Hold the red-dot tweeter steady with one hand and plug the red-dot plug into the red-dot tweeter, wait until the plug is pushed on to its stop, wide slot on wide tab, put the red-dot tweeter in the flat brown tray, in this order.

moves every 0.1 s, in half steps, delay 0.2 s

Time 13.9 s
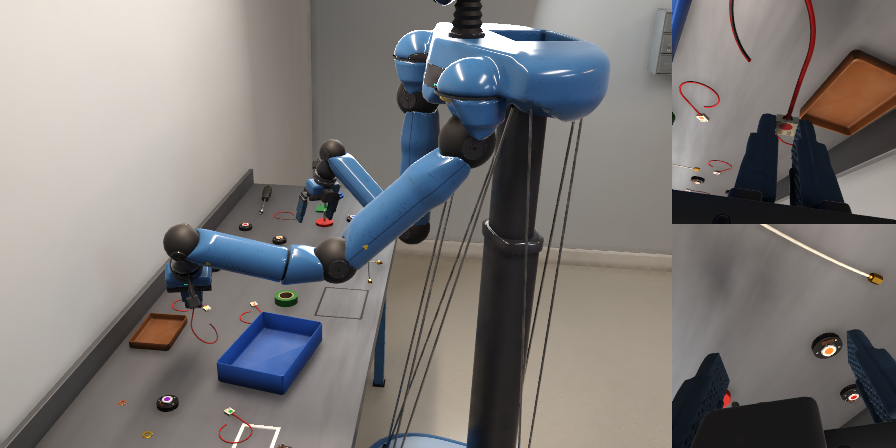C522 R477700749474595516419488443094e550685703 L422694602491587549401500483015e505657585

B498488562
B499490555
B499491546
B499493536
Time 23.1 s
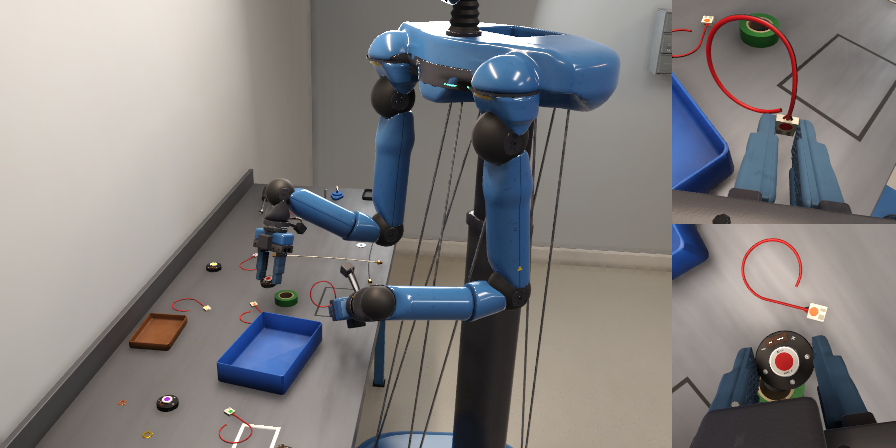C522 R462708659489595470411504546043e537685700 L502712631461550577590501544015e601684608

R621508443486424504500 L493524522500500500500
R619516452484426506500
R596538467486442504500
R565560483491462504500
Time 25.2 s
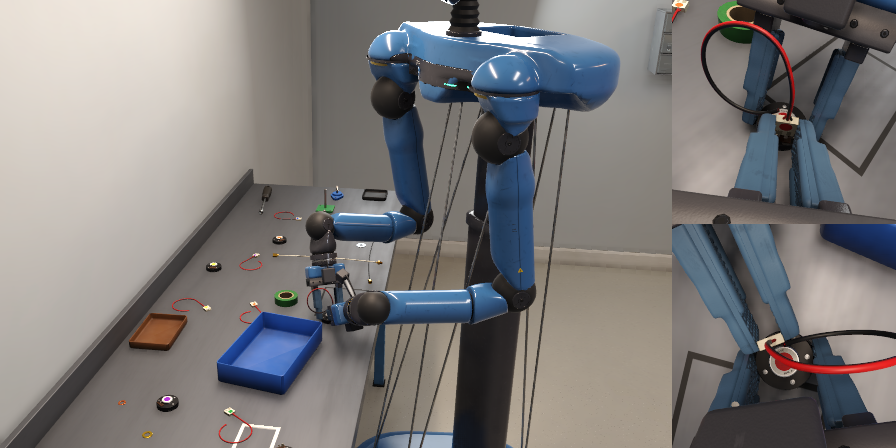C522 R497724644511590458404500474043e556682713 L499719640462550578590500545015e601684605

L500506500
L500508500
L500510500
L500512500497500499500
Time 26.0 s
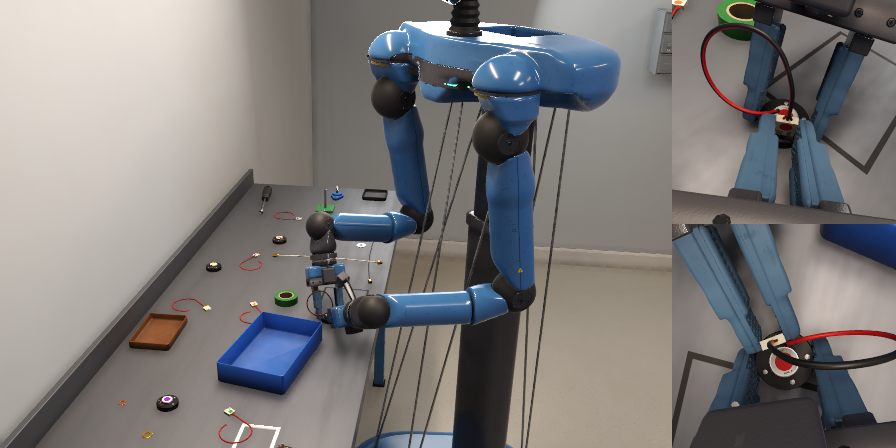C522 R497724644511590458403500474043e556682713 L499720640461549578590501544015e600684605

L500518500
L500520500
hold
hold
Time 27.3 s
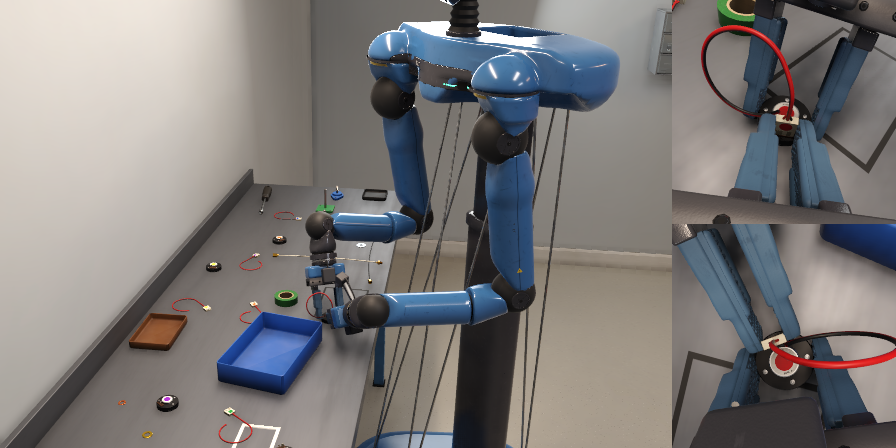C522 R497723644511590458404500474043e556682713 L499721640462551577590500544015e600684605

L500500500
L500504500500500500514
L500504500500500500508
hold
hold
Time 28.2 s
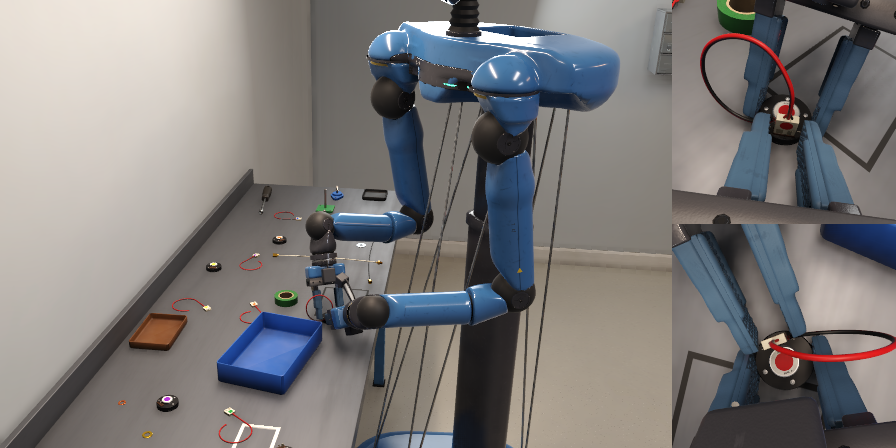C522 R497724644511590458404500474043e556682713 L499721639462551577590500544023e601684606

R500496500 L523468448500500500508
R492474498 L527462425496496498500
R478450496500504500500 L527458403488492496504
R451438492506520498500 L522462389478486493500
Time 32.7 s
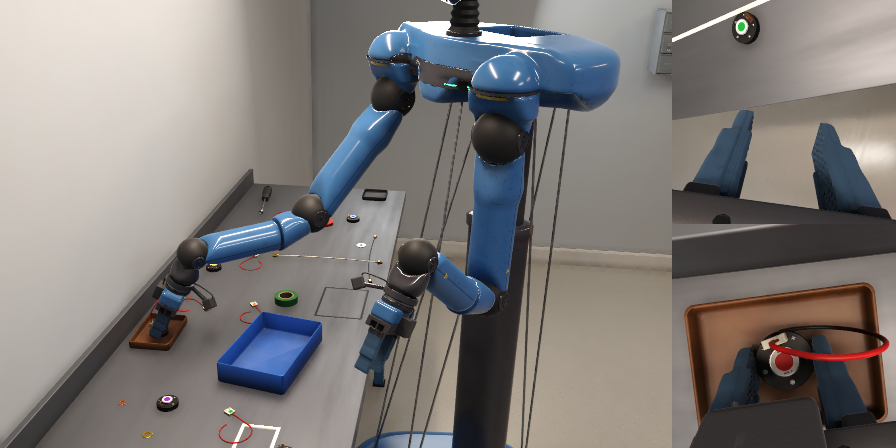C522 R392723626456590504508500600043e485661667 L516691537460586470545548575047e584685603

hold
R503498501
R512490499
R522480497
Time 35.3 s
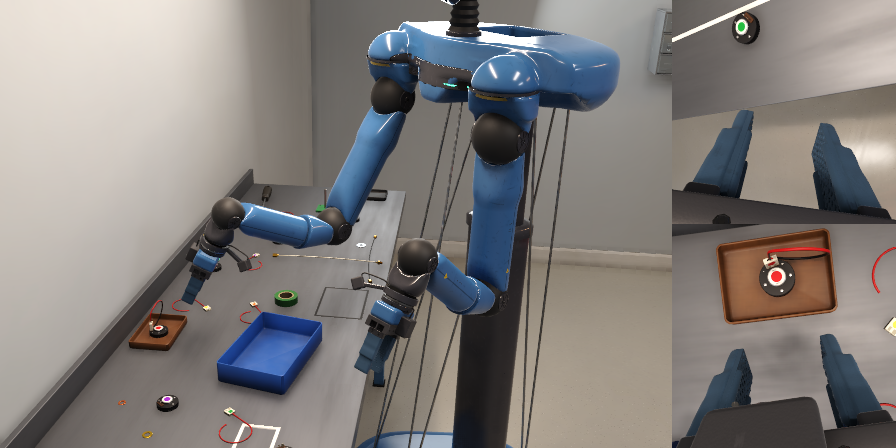C522 R414697625456590504508500600055e499671670 L516691537460586470545548575047e584685603

hold
hold
hold
hold
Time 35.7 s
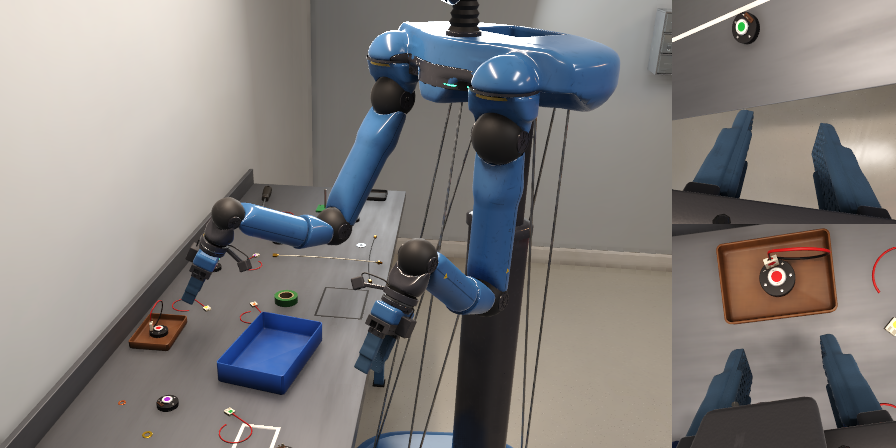C522 R414697625456590504508500600055e499671670 L516691537460586470545548575047e584685603

hold
hold
hold
hold
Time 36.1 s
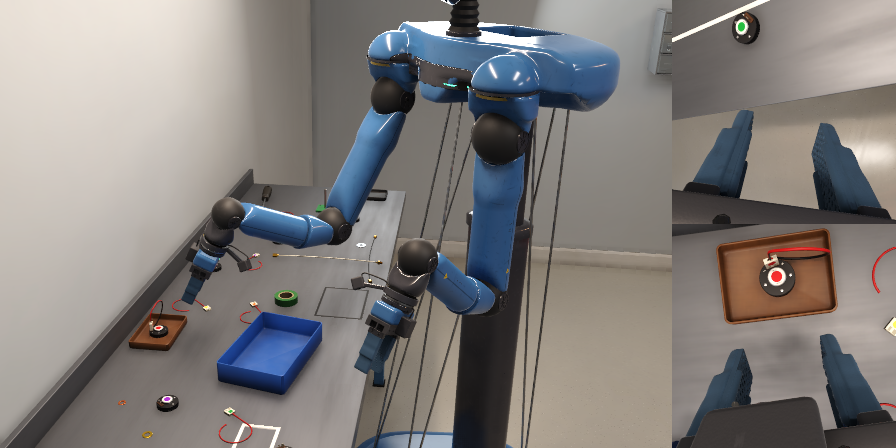C522 R414697625456590504508500600055e499671670 L516691537460586470545548575047e584685603

hold
hold
hold
hold
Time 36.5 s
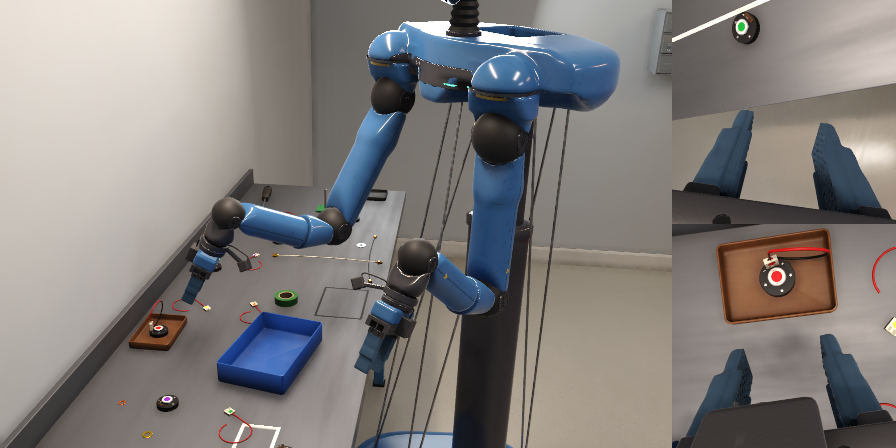C522 R414697625456590504508500600055e499671670 L516691537460586470545548575047e584685603

done
